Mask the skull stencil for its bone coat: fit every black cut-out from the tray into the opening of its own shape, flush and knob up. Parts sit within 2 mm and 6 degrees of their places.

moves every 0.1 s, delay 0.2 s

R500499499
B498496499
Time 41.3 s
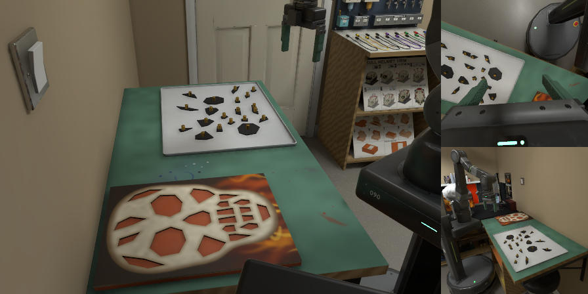C530 R555574509500600500557500418110e600468444

B492487496
B485476492
R501501502 B478465489
B472456486
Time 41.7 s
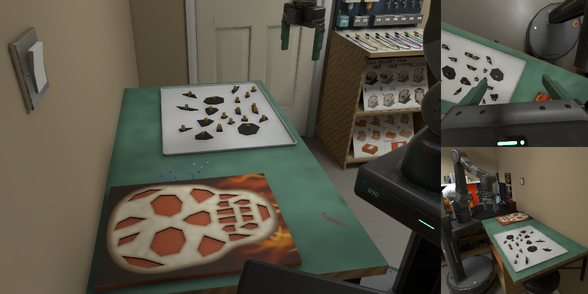C530 R555574516500600500556500417110e600468451

B469451484
B468449484
B469451485
B472456486
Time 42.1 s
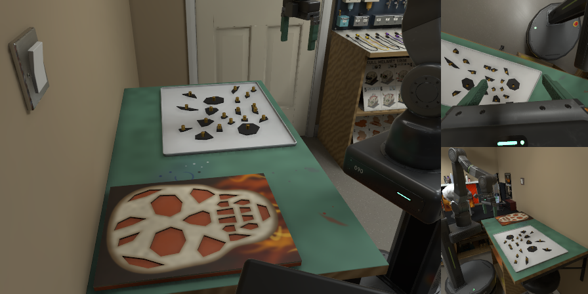C530 R558575544500600500552500415110e600468477

B477464488
B484474491
B491486495
hold
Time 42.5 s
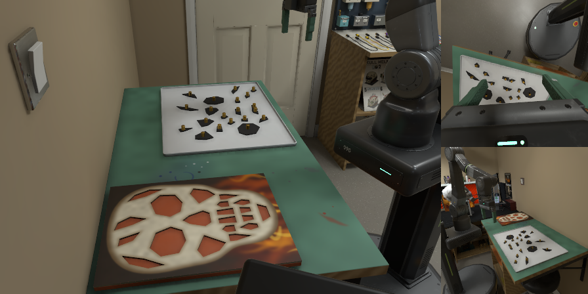C530 R562575567500600499549500413110e601468497

hold
hold
hold
hold
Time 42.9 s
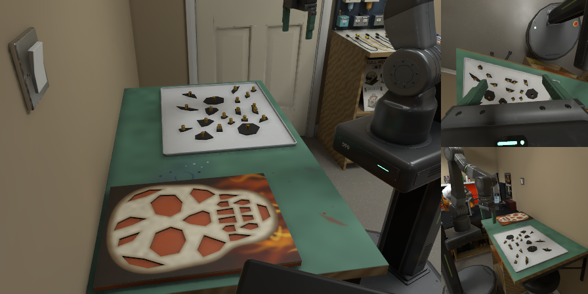C530 R562574567500600500549500413110e601468498

hold
hold
R498503498500503500460
R494508498500506500460
R489516498500511500460
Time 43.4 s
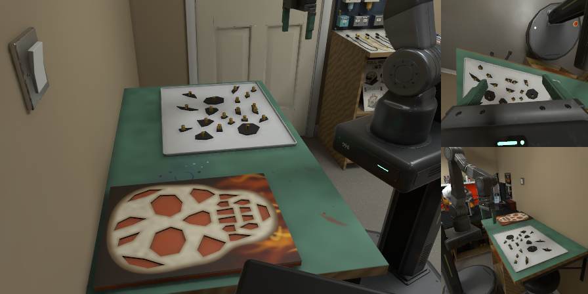C530 R562575567500600500548500412110e601468498

R484524497500516500500
R479533496500522500460
R474540495500527500460
R471545494500530500471
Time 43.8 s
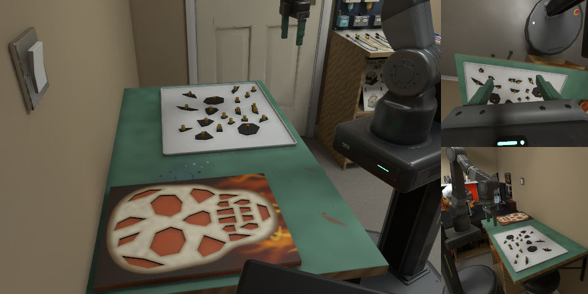C530 R556583567500600500530499404063e594471504

R469548494501532501500
R469549494501533501500
R470549495500532500500
R473546495500529500500
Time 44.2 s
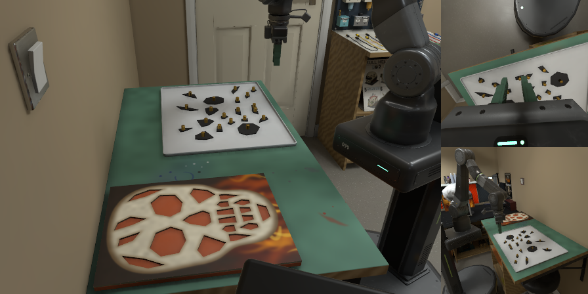C530 R543604565500600500484500401026e578480512

R476543495500526501500
R481535496501520501500
R486527498501515501500
R493518498500509501500
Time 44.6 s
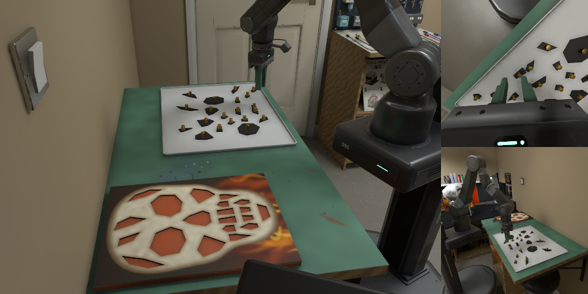C530 R532624563500600500445500417026e563491519

R497510499
R499504499500501500500
hold
hold
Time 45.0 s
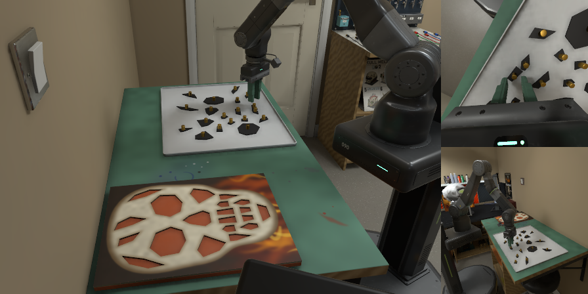C530 R529631562500600500436500423026e559495520

R501499500
hold
hold
hold
R501499499
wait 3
R501504499
R501509499
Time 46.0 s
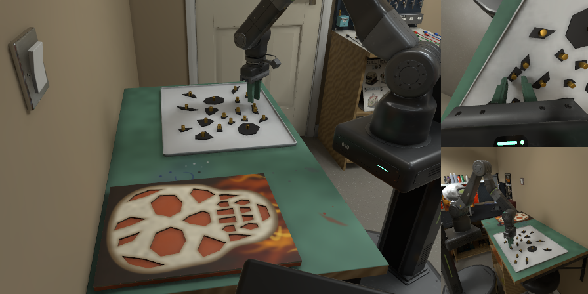C530 R529631562500600500435500424026e559495520

R500511499
R500510499500500500474
R500506500
R501502500
